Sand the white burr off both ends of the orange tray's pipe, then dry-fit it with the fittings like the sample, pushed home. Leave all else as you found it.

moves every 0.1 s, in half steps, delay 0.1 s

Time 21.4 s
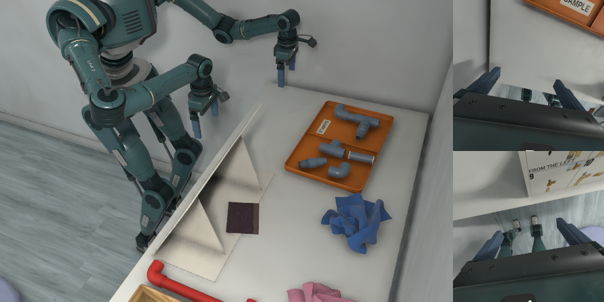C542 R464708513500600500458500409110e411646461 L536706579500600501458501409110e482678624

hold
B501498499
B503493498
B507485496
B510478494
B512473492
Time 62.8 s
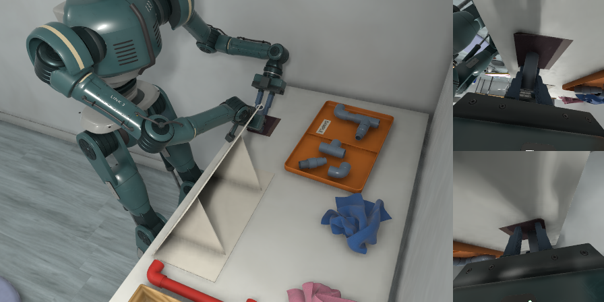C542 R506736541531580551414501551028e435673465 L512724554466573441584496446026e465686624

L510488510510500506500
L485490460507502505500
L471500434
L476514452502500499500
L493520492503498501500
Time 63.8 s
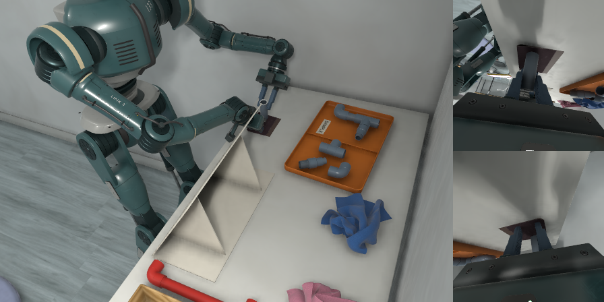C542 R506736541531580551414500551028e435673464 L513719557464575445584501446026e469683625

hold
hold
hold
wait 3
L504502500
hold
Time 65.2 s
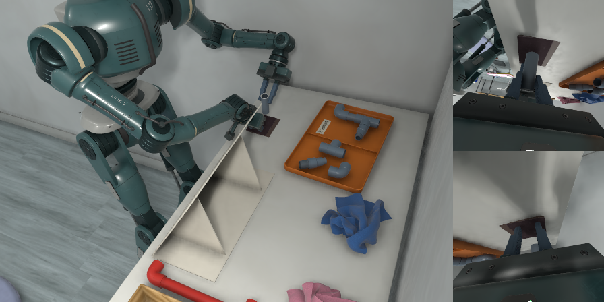C542 R506733541530581550414500551028e436671463 L514715556464575445584501446026e469683625

R502444495510508506500 L497470495489510481500
R502450495513510507500 L499472494488512477500
R502452495515510507500 L498472492484514475500
R502456492515512507500 L496470493483514473500
R502458492516512509500 L496472493484514470500
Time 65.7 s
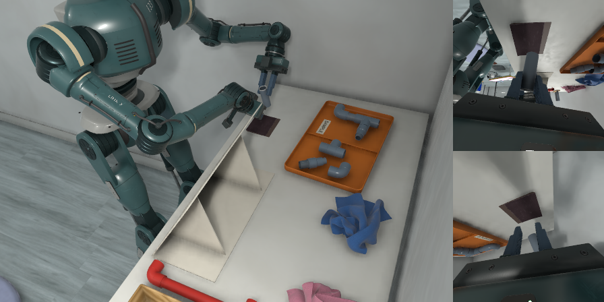C542 R506717539530576557419488558034e435667456 L513706555473575439575477438026e465682628

R501458493516512509500 L498472492484514470500
R501456493516512509500 L497470490482516471500
R502456492515512507500 L495470491482516471500
R502456492515512507500 L496470493484516470500
R502456492516512509500 L496470493484514470500
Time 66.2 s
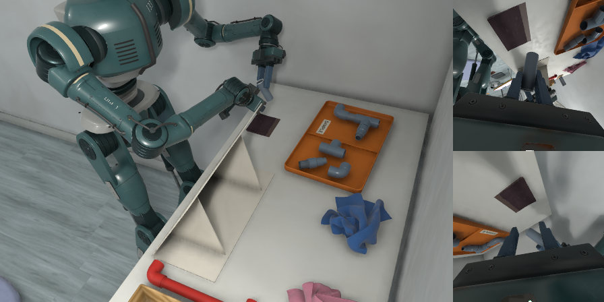C542 R506705537531570565428473564043e433666451 L512697553484570431555448435026e460684629

R502458492516512509500 L497470490484514470500
R502458492516512509500 L497470490484516470500
R502456492518512508500 L495470491482516471500
R503456489517512507500 L495468491482514471500
R502458492515512507500 L495468491484514470500
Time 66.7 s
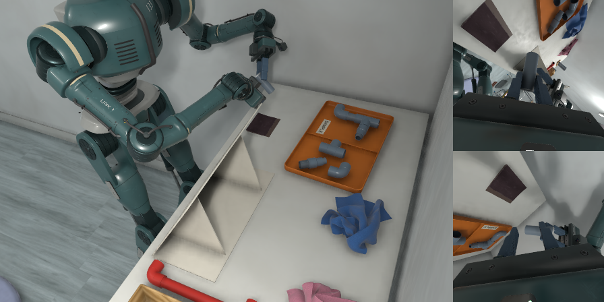C542 R507693535534561571438457566043e431666447 L511689550492562422528426439026e455686627

R502456492516512509500 L495468491484516470500
R502456492516512509500 L495470491482516471500e486516483
R502456492516512509500 L495468491482514471500
R502456492515512507500 L493468492483514468500
R503456489515512507500 L493468492484516470500
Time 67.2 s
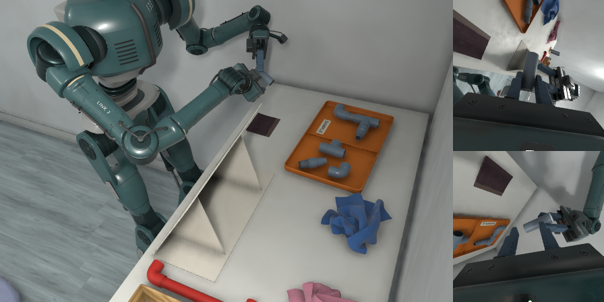C542 R508681532538553576450443565043e430665444 L510680548496550414497414450026e451689624

R504456491516512509500 L493468492482516471500
R504456491516512509500 L493468492482514471500
R502456492517512507500 L493468492484514470500
R502456492517512507500 L493468492484516470500
R503458489516512509500 L493468492484516470500
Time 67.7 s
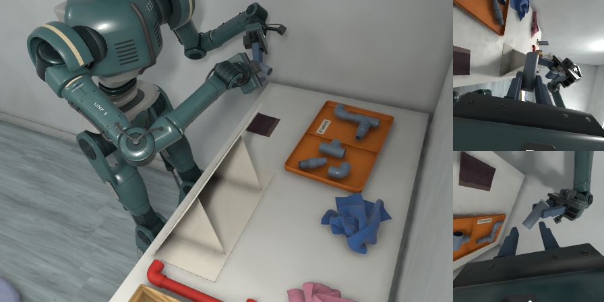C542 R508669530543544579462430560043e428665442 L508672546496537407466412466026e451692620

R503456489516512509500 L492468493484514470500
R504456491516512509500 L492466493482514471500
R502456492516512509500 L492466493482516471500
R504456491515514507500 L492468493484516470500
R503456489515514507500 L492468493484514470500
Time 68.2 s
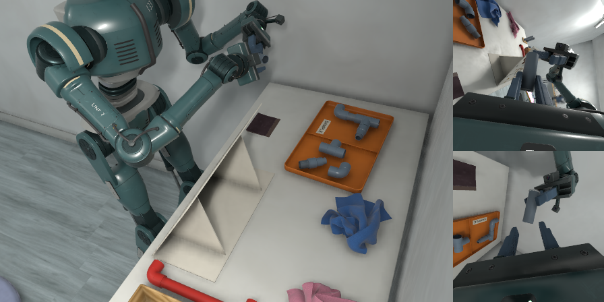C542 R510657527549536580475418552043e427663440 L505663544490524403439422487026e453694615

R503456489516512509500 L492468493482514471500
R503460489515510507500 L492470493483514473500
R502476495509506504500 L495482496490510482500
hold
hold
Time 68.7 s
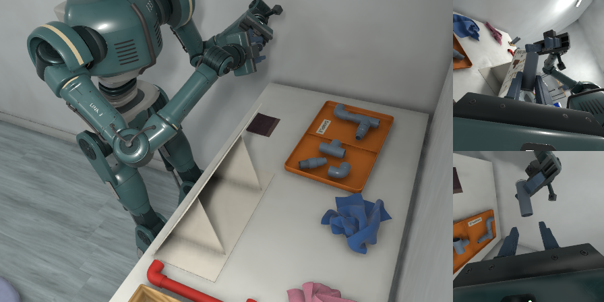C542 R510648525554530579484411544043e427662439 L504656542483514402423436504026e456696612

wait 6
L497500499
hold
hold
hold
R500510525
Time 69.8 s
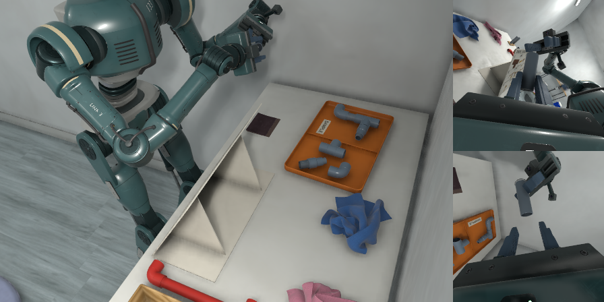C542 R510648525554530579484412544043e427662439 L503656542483515402423436503026e456696612

R499520548
R497524554
R495522546
R494518535
R494514526
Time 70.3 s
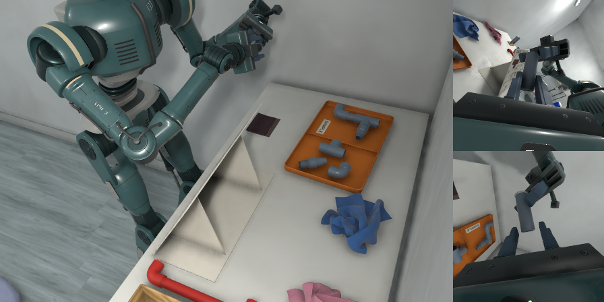C542 R509653536554530579484412544043e430665445 L503656542483515402423436503026e456696612

R497506515
R498502505
hold
R499500498500500500460
R500500500500500500460
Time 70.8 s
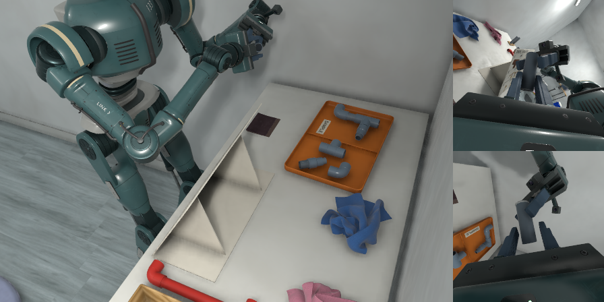C542 R509654539554530579484412544042e430666447 L503656542483515402423436503026e456696612

R500500500500500500462
hold
hold
L500500500
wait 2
L500500500500500500515
hold
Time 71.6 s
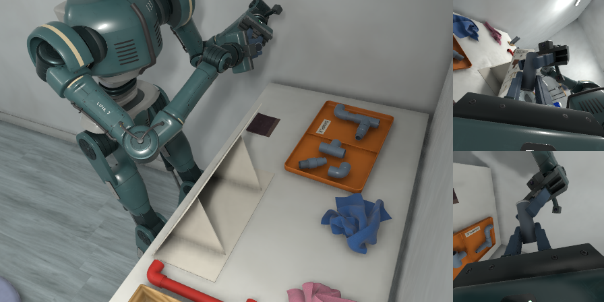C542 R509654539554530579484412544026e430666447 L503656543483514402423436503026e456696612

hold
hold
hold
hold
R507498487497500499500 L493516520501502497500
R512498475495498496500 L486534537504504495500
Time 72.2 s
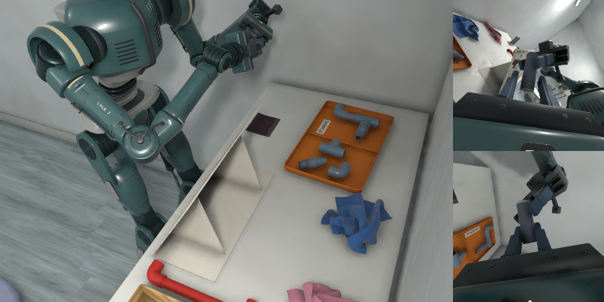C542 R509654539554530579484412544026e431666446 L503656543483515402423436504041e454696612

R510512481489496492500 L489546538508508489500e474502507
R506530494484494488500 L498552526512512484487
R503546505479492486500 L504558516515516481500e506490519
R501554511478490485500 L507562512515518478500e510478540
R500560513475490484500 L510564510517518477500e516476537
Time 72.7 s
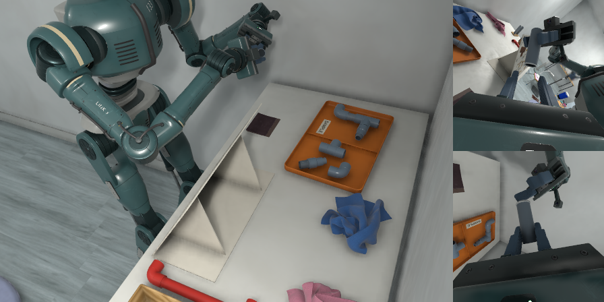C542 R511660536553534577475419553026e430665445 L502668550477524406417445506041e452695615

R499562514474490482500 L512564509518520474500e520474537
R500562513474490482500 L514564508518520474500e523470538
R499562514474490482500 L514566508518520474500e523476529
R499562514474490482500 L514566508518518474500
R500564513474490482500 L514564508518518474500
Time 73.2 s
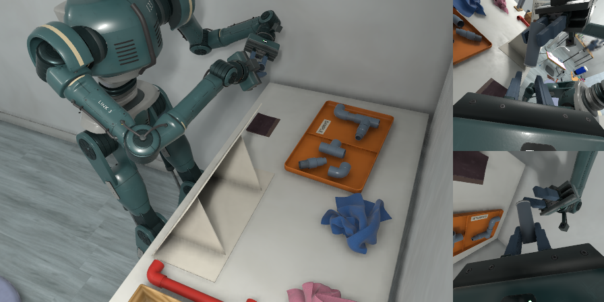C542 R511678540552545573456441568026e431666447 L505687553468547418408465516028e458688625

R500564513474490482500 L514562508519520476500
R501564515474490482500 L515564510521520475500
R500562513474490482500 L515564510518520474500
R500562513474490482500 L515564510518520474500
R499562514474490482500 L515564510518520474500
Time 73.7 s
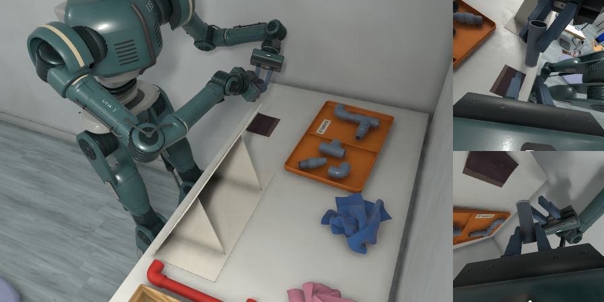C542 R511694543553552567442465574026e432668451 L509703555467565432406482528028e462685626

R500562513474490482500 L517562511518518474500
R500562513475490484500 L516562509516518475500
R501562511478492485500e505508522 L514564508515518478500
R500562509482494487500e500512521 L511564508514514483500
R501558506486494492500 L508558507509508488500
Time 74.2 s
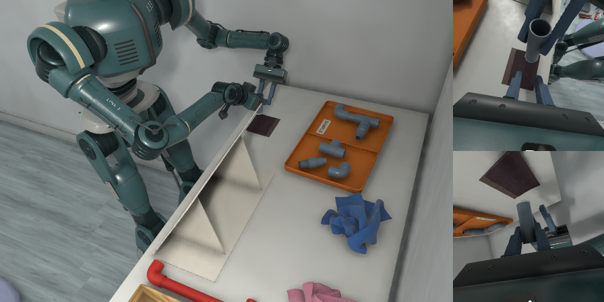C542 R511712547557558558431494572026e433672458 L513722558473583450411498545028e465684626

R499538503 L504536503505504493500
hold
R500500500500500500500 L502500499
R500500500
hold
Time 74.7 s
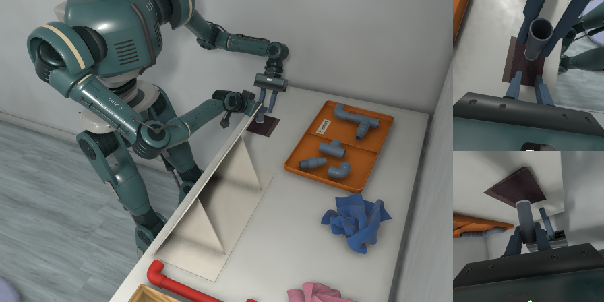C542 R511719548557559557429499571026e433673460 L514728559475585454412500547028e465684626

hold
hold
L500510500
L499528498
L499538498
L499538498
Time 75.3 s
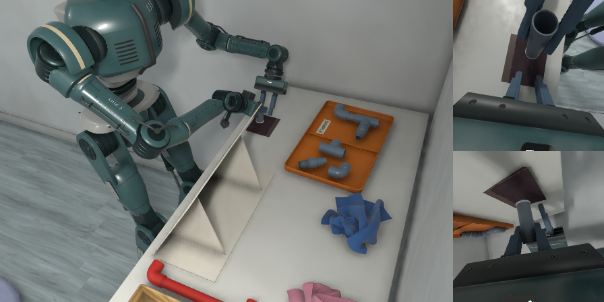C542 R511719548557559557429499571026e433673460 L514733559475585454412500547028e464685625

L499532498
L498528501
L498524501
L498520501
L498518501
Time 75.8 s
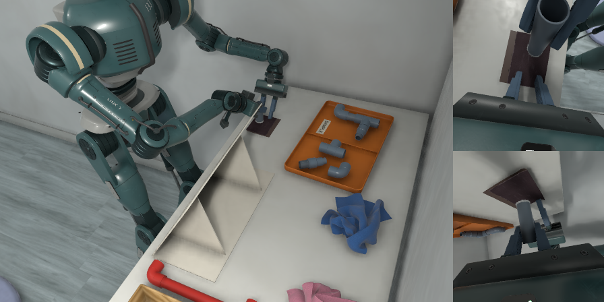C542 R510719548557559557429499571026e432673460 L515734558475585453412500547028e464686624

L498518501502500499500
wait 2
R509520516505502497500
R515540531509502495500
R510544522
R500534496
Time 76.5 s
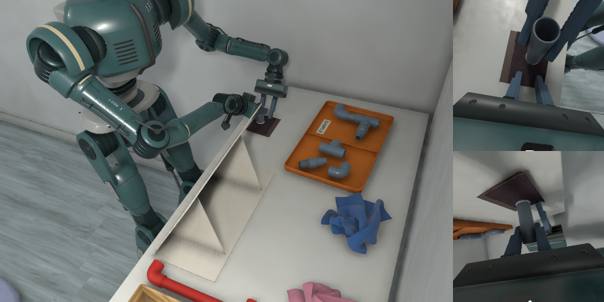C542 R512724552558556559430498571026e431677465 L515734558475585453412501547028e464686624

R481518456
R466512425
R472512440497502504500
hold
hold
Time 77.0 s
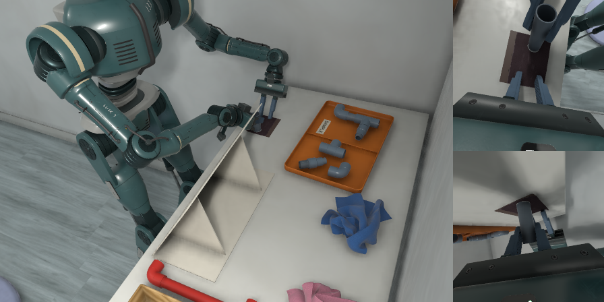C542 R507726542559554559430498571026e425679456 L515734558476585453412501547028e464686624

hold
R504498500495500498500
R508486514492500493500e506502511
R523488547
R535502568
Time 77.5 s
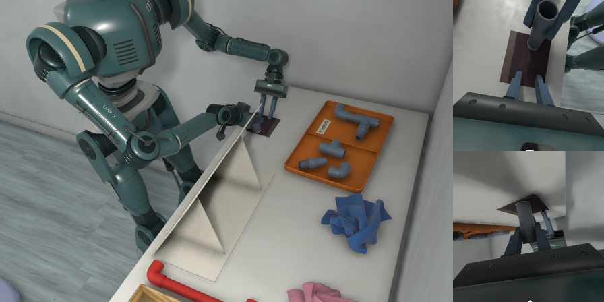C542 R508724544561555557430503571026e427679460 L515734558475585453412501547028e464686624

R523518547498500501500
R503524505497500504500
R481518453
R467516427
R477502446503500510500e489482442
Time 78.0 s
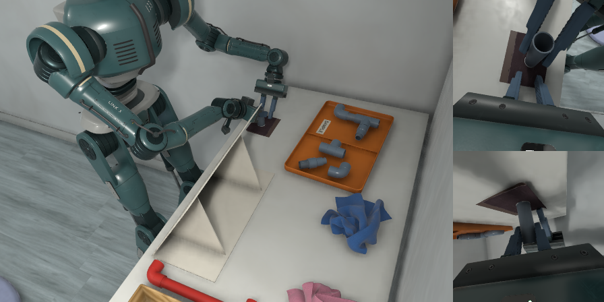C542 R509726547561555557430503571026e426680459 L515734558475585453412501547028e464686624

R499488489507500517500e523464476
R524490539507500512500
R536500567503500505500
R523518547499500503500
R504526503497500504500
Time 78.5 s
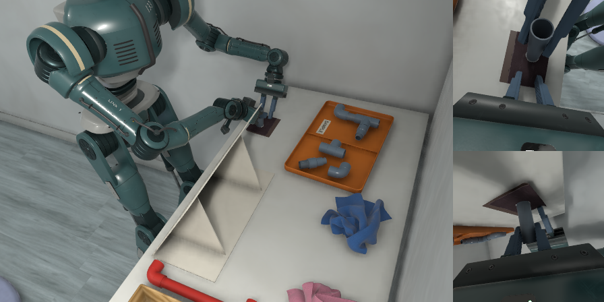C542 R512724550557557560430495571026e433675463 L515734558475585453412501548028e464686624

R480520454
R469516421
R480502443493502504500e485490447
R502490487492500507500e514478488
R527490540
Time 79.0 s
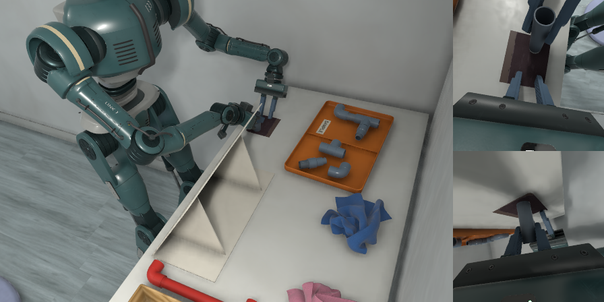C542 R508725543556559558430495572026e431674456 L515734558475585453412501547028e464686624

R536500567496500502500
R523516547496500502500
R502526504497502504500
R480522454
R467516422496502500500
